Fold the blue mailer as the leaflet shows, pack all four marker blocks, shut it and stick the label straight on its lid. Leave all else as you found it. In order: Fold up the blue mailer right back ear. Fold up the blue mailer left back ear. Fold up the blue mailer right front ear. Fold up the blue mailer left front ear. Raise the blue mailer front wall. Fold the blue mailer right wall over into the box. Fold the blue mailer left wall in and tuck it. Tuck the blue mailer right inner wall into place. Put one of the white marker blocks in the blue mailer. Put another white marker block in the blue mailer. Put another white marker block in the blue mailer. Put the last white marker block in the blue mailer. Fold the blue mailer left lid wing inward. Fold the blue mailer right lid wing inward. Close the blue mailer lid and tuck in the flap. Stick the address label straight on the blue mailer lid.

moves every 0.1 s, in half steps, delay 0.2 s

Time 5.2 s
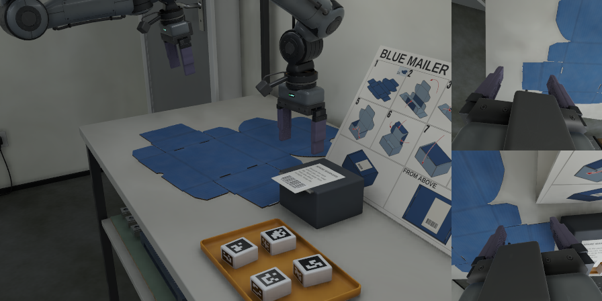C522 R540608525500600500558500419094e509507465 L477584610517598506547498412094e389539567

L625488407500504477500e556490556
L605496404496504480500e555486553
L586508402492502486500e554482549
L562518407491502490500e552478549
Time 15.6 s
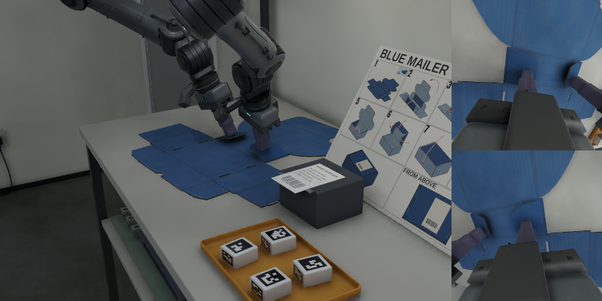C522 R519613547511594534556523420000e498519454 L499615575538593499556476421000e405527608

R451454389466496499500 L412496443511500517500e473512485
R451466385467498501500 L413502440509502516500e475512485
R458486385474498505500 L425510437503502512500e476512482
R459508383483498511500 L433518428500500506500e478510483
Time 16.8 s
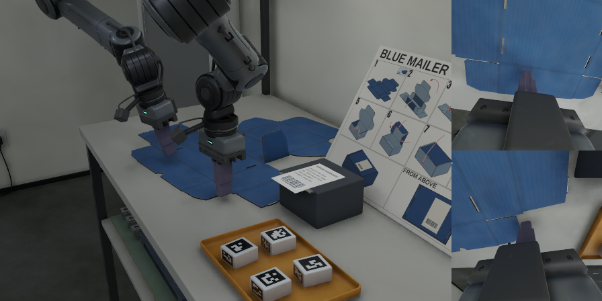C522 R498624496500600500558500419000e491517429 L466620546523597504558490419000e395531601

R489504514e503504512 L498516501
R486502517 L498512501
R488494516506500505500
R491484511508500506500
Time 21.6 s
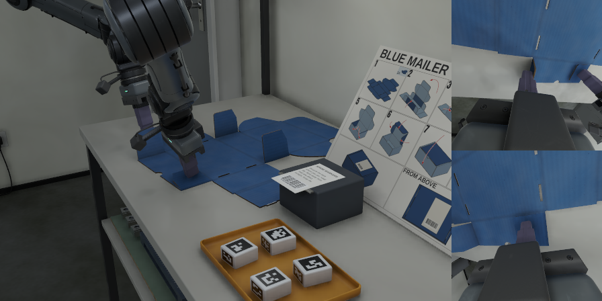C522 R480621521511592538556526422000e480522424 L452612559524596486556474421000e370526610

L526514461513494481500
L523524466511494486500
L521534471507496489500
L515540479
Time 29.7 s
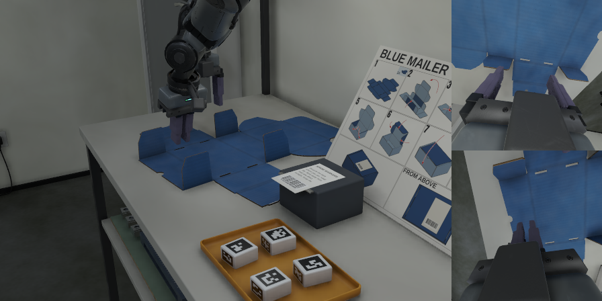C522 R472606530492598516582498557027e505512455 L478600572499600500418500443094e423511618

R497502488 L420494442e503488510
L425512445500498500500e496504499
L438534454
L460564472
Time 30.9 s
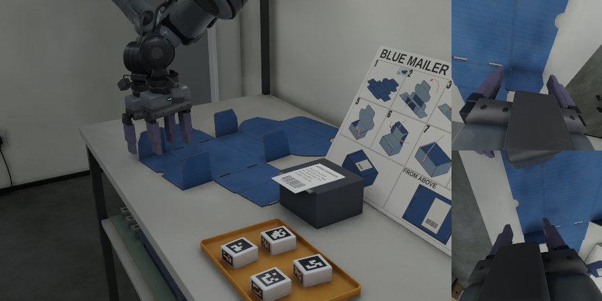C522 R470606524505600504581494558064e504514460 L453618555500600500419500442087e418517615

hold
hold
L501500502499500502492
L505496503488500516500
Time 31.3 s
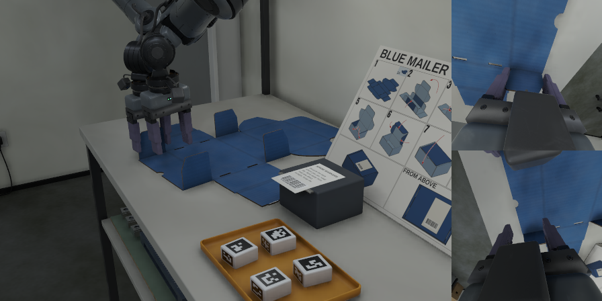C522 R470606524505600504581494558064e504514460 L453617555500600500419500442070e418517615

L509492508478500532500
L514488511473500537500
L513486509472500540500
L512488507470500540500e559486466
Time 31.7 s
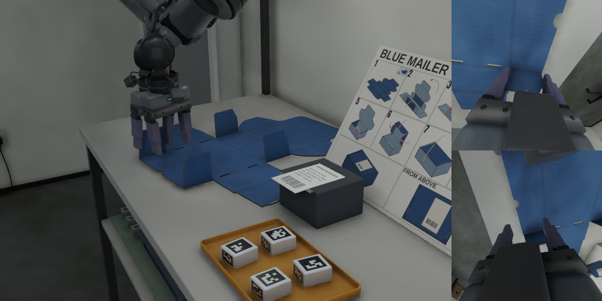C522 R470606524505600504581494558064e504514460 L454616556484598489420481443070e422515613

L511490507472500540500e572478454
L511494507477500534500e573476445
R499500498 L508498506484498523500e558482450
L500502500501498502500
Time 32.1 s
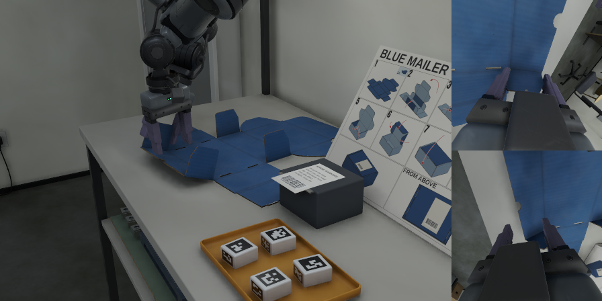C522 R470606524505600504581494558064e504514460 L457614558457585470430448451070e436511604

L493506496515500481500
L486510494522500468500
L483510492525500465500
L487508491519500472525
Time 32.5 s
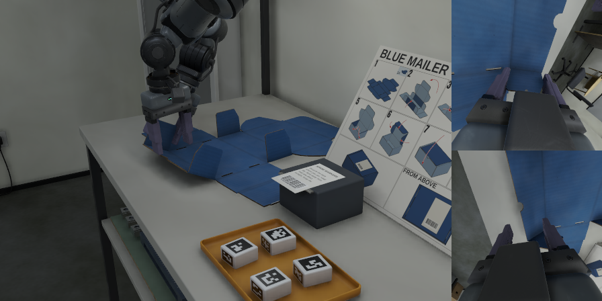C522 R470606524505600504581494558064e504514460 L457614558461588473428452449070e433511610

L494504493509500487500
L499500498501500498500
hold
hold
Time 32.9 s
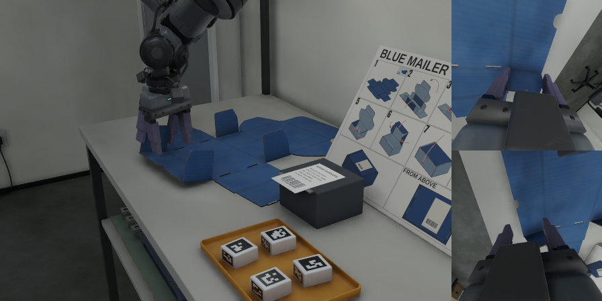C522 R470606524505600504581494558064e504514460 L455615556476596484422471444070e428511614

hold
hold
hold
L505484503
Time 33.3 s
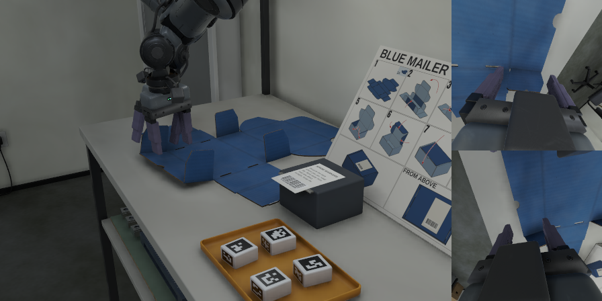C522 R470606524505600504581494558064e504514460 L455615556476596483422471444094e428511614

L511458507
L516440512
L516436512e514468525
L513452509e516468520
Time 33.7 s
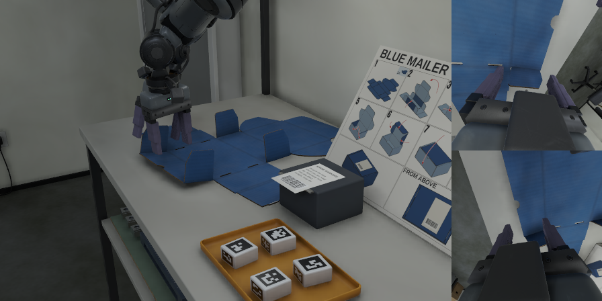C522 R470606524505600504581494558064e504514460 L457609557476596483422471444094e428508617

L506478505
hold
hold
hold
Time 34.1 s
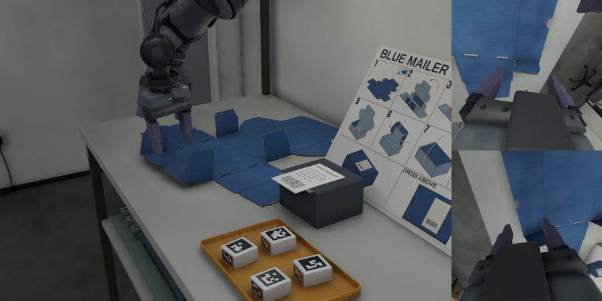C522 R470606524505600504581494558064e504514460 L459601559476596483422471444094e430504619

hold
L546500495496498478460
L595500489491496455460
L609504489491494448460
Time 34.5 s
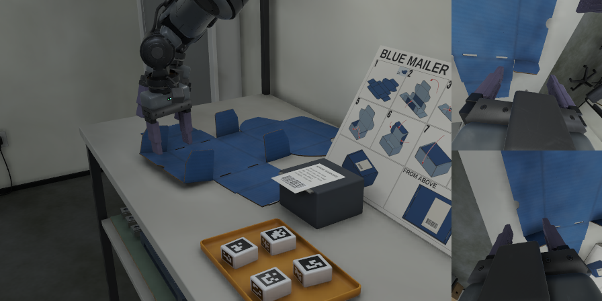C522 R470606524505600504581494558064e504514460 L463601558483597481421475444094e430504620

L602516491492494452500
L569546494494496466460
L533570499497498482460e492526479
L510552499498498492460
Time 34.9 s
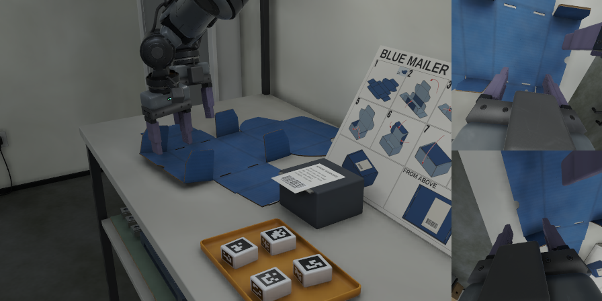C522 R470606524505600504581494558064e504514460 L483606556515596476418498442061e425507621

L504518501499500496460
L501502502499500498469
hold
hold
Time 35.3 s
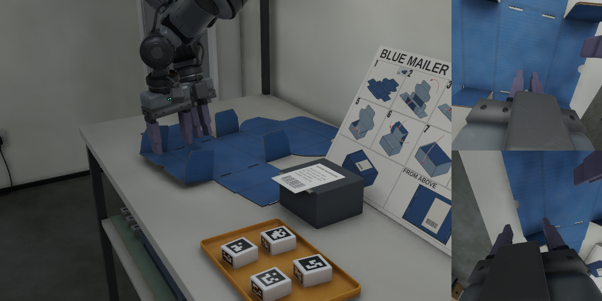C522 R470606524505600504581494558064e504514460 L485612556518595475419500442003e424509619

R500522500503502497500 L500530500
R501544502505502494500 L501556502
R498552501504500493500 L498550499500502500500
R501548504506500492500 L500532500
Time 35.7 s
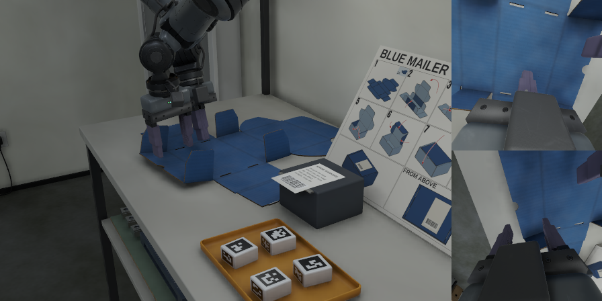C522 R470611524507600505581491557064e502515459 L484619556518595475419500442000e425512616

R503538503505500494500 L501524504
R504528501 L500522500
R507518504 L500524500
R514508506
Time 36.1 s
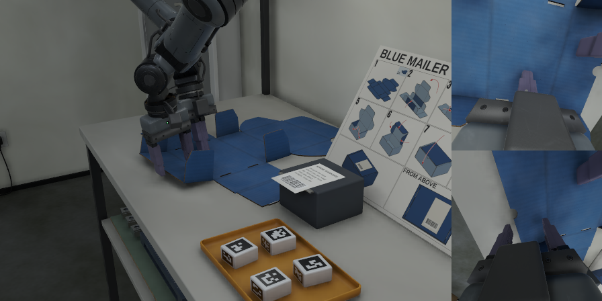C522 R470620525511599508581487557064e500516460 L484622556518595474418500443000e425513614

R515502510
R515500510502500499500
R515488508505500494500
R517474509509502487500
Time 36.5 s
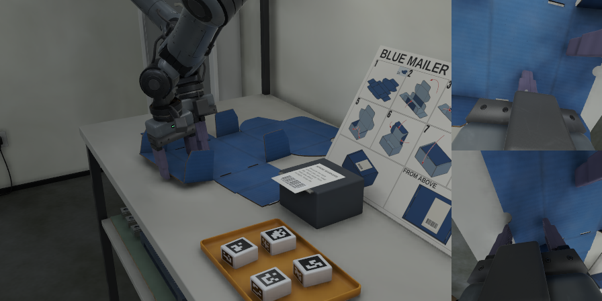C522 R472622527511599508581487558066e501516461 L484622556518595474418500443000e425513614

R520460511513502481500
R519454515517500480500e524476491
R515464523517498501500e530470489
R508478533517494528500
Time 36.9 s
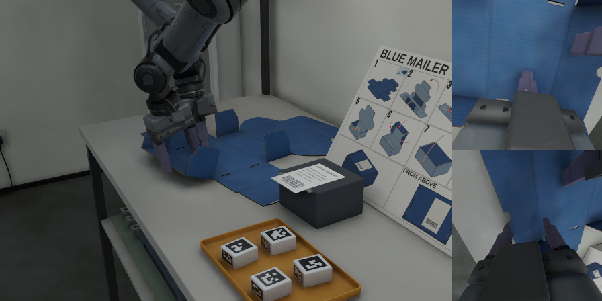C522 R475615528521596516578474556066e504513458 L485622556518595475418500443000e425513614

R504486541516494541500
R502492543517496545500
R506498540517498545500
R511500536515498544460
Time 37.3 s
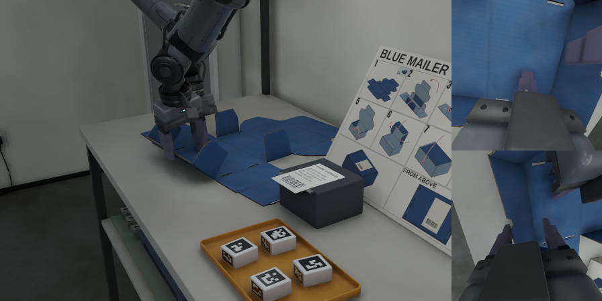C522 R474612535494596527581489558066e508509455 L485622556518595475418500443000e425513614

R511500522510500526460
R510500512505502509460
hold
R512504511503502497460
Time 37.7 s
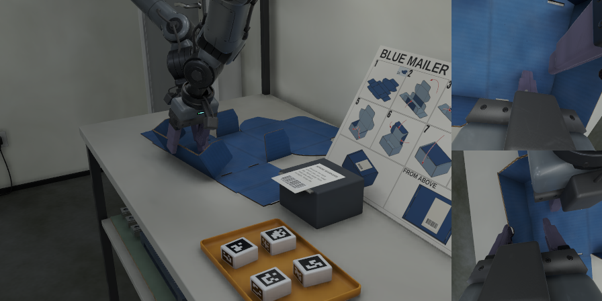C522 R474611539472591532581504558054e509508455 L485622556518595475418500443000e425513614

R512512511505502494460
hold
hold
hold
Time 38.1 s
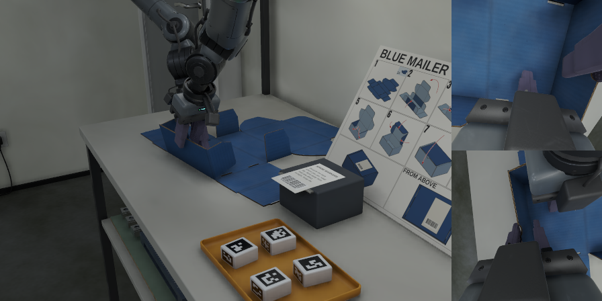C522 R476610539473591533581503558029e509507454 L485622556518595475418500443000e425513614

hold
hold
R493524498500502500500
R493526498 L499516498
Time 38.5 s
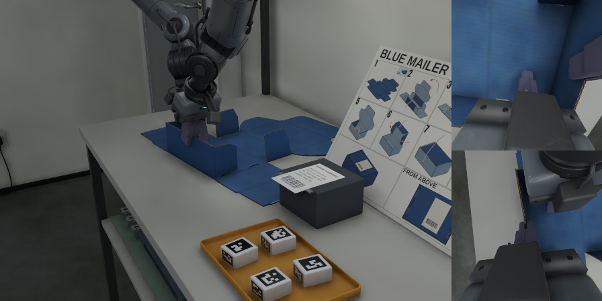C522 R477609540474591533581502559003e509507454 L485622556517595475418500443000e425513614

R493534498 L499474498e500486515
R493542498 L501428502502500499540e501468537
R493544498 L508404529508500506540e516454539
L515416558517500516540
L527442586527500521540
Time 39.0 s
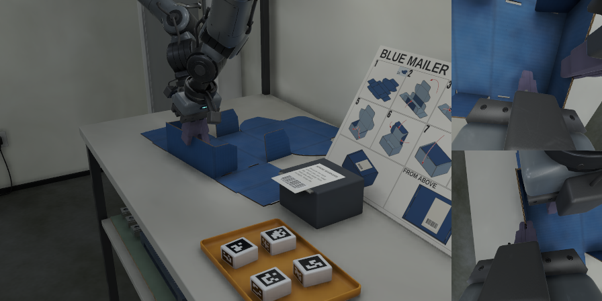C522 R477609540474591533581502559003e510507455 L485612557517596476418500443000e426507620

L535468604532500524540
L541492611525500520540
L541506603514500513540
L521506565506500507540
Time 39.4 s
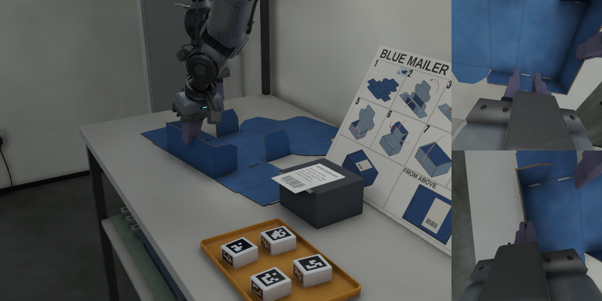C522 R477609540474591533581502559003e509507455 L493602575503600495418499442043e438499617

L502502522502500501529
L497500503
hold
hold
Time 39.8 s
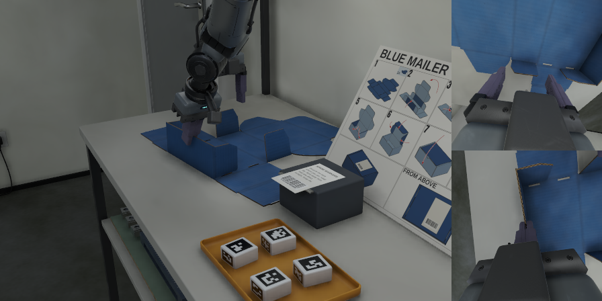C522 R477609540474591533581502559003e509507455 L498603586499600499418499442094e440497616

hold
L492502502
L490502503
hold
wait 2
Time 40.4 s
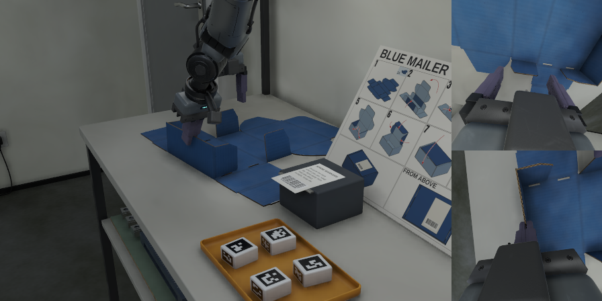C522 R477609540474591533581502559003e509507455 L497603586499600499418499442094e440497616

R493534498
R493524498
R496514499
R494504502 L495500504
R483502511 L484500511
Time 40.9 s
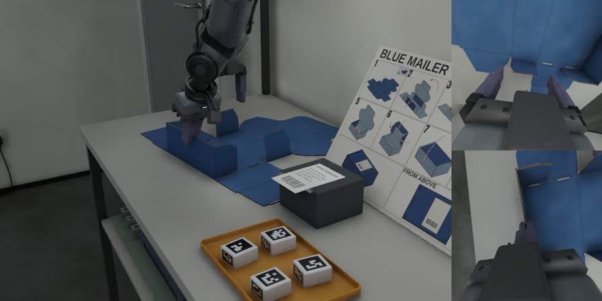C522 R477609540474591533581502559003e510507455 L497603587499600499418499442094e440498616

R469502522e493506519 L473500521
R462504526e493508525 L464502525
R464502525 L466504525
R464502521 L467504522
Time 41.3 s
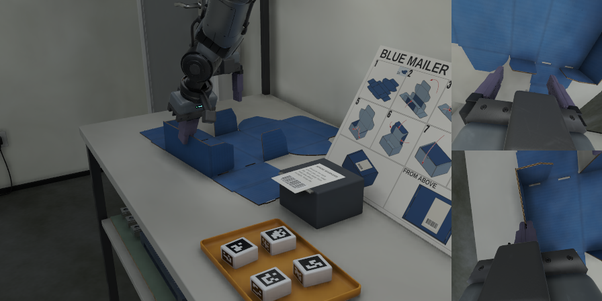C522 R473609543475591533582502557003e508509458 L493602590499600499418499442094e436497621

R461502522 L465502523
R463504523 L464502525
R466504525 L466502525e476490524
R467504522 L467502522
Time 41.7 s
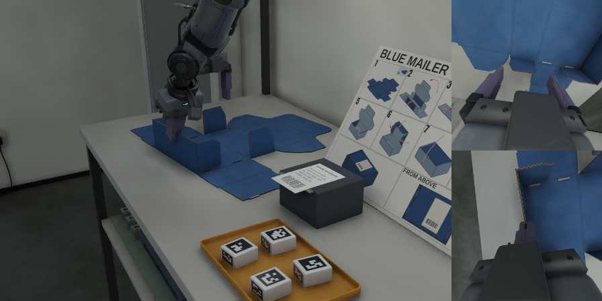C522 R465609548475591533582502557003e506511463 L485603595499600499418499442094e429497627

R466504520 L471502521
R477512513 L479504513
R489518505 L491502505
R498520499
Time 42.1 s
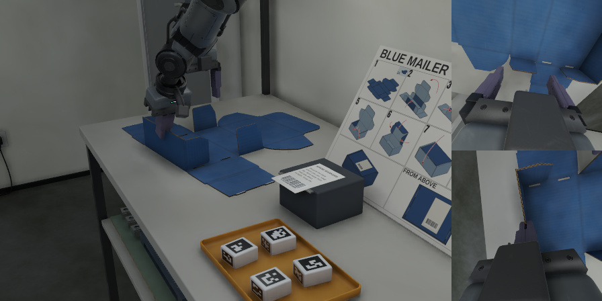C522 R459609553475591534582501557003e503513467 L479603600499600499418499442094e424495631

hold
R497520497
hold
hold
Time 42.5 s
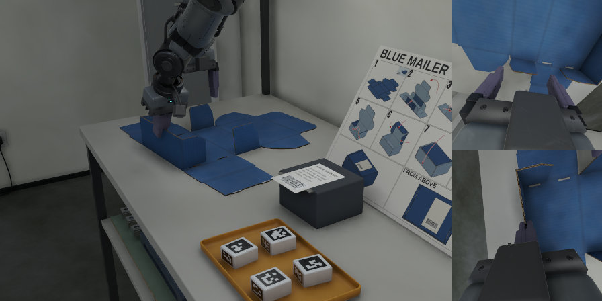C522 R458609554474591534582502557003e503514467 L479603600499600499418499442094e424495631

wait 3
L498500501
hold
hold
L500528500
L501554502
L500564500500502500500
L501556502500502500500
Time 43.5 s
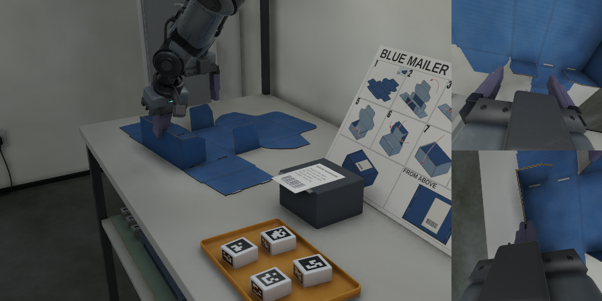C522 R458609554474591534582502557003e503514467 L479609600499600499418499442094e425498629

L488534493
L475510486
L473486487
L472472483499500502500
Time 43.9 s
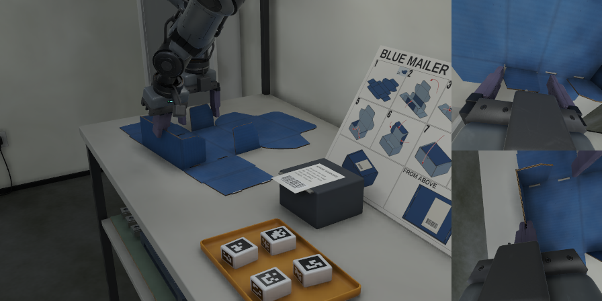C522 R458609554474591534582502558003e503514467 L478616599499600499418499443094e425502626

L469470480497502505500
L464472477495502506500
L459474475493500511500
L457478473490500515500
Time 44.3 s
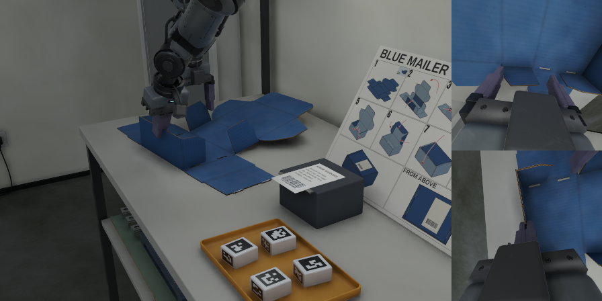C522 R458609554473590533580503559003e503513468 L474609596499600499418499443094e422499630

L454482470487500519500
L449486469487500519500e505494503
L449496469493500512500
L449508469501500502500
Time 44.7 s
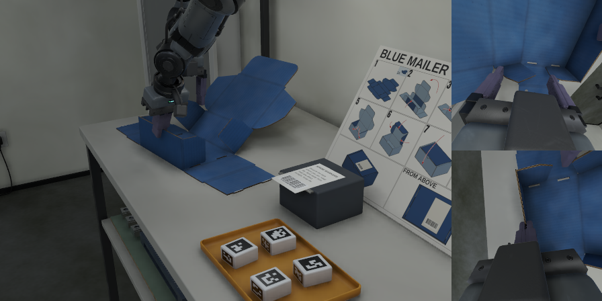C522 R458609554473590533581503559003e503513468 L468603592491599493418488443094e421497631

L452520470505502494500
L457528473507500489500
L464532477504500493500
R499520498499504498527 L470532484499500498500
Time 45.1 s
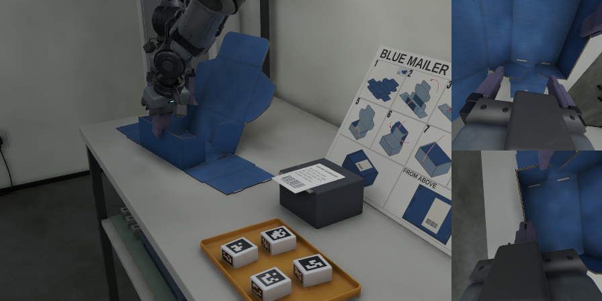C522 R458609554473590533581503559003e503513468 L461603587499600500418499443094e416498634

L480530489497500503500
hold
hold
hold
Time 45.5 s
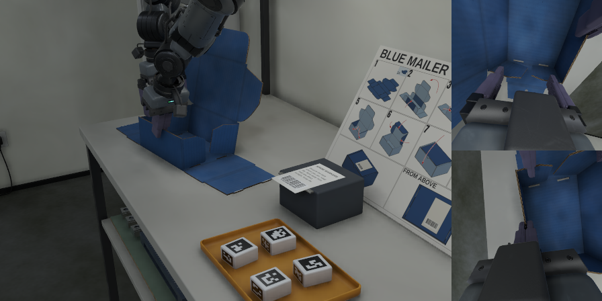C522 R458611553474591533581502558021e503514468 L459605585504600503418505443094e414499634

hold
R503492497500504500500 L491526498496502507467
R509452495496514501500
R521416492490530503500e527474479 L491526498494500508500
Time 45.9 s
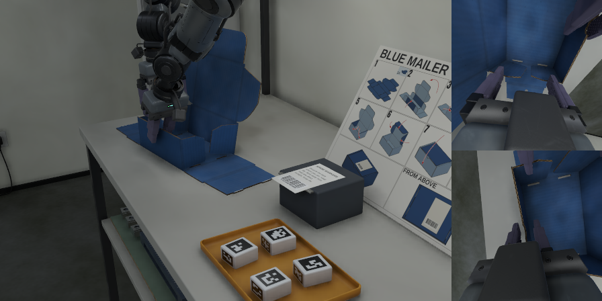C522 R458611554474591534582502557030e502514467 L459605585504600502418504443093e414499634

R539434491483556505500e518482482
R553470489477578507500e500502487
R558488485473586508500e492510494
R556490484473588508470e489512505
